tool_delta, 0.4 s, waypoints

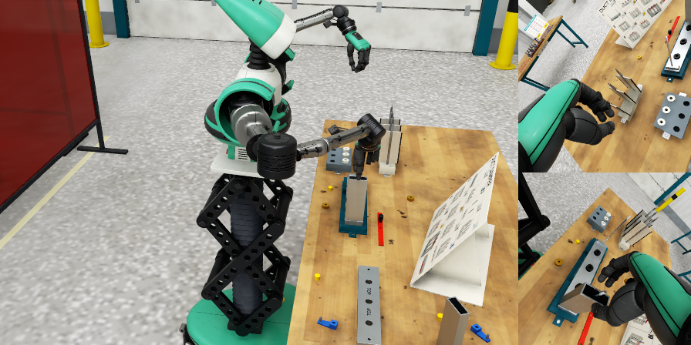R 307 799 1447, -1 100 0, 17 0 99, 34, tips 15 22 124, 24 72 126, 6 71 126, -10 40 66, -22 39 59. L 375 655 2015, -1 100 -1, -70 0 71, 4, tips 15 -38 124, 24 -56 125, 6 -57 125, -10 -40 66, -21 -39 60. Base. Camera 1012, 0 49 87, 100 0 0

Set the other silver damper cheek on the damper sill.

R493489417500500515505t500498500i500502500m500503500r500500500l501501500 L500499500499500498499t500500500i500499500m500500500r500500499l500500499 B500500500
